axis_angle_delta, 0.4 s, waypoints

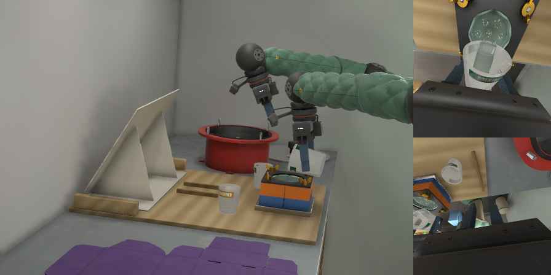R 683 -542 203, -40 13 -91, -31 -95 0, 28. L 661 -268 140, -15 10 -98, -50 -87 -1, 67. Base. Camera 1301 1446 576, -20 -96 -21, -98 19 7

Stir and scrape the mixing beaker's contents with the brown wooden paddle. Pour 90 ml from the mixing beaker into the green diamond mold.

right position: 0.0 0.0 0.0; rotation: -0.04 -0.74 0.68 0.6
left position: 0.1 0.0 0.0; rotation: 0.21 0.98 0.00 2.9; gripper: 6.4
base: 0.0 0.0 0.0
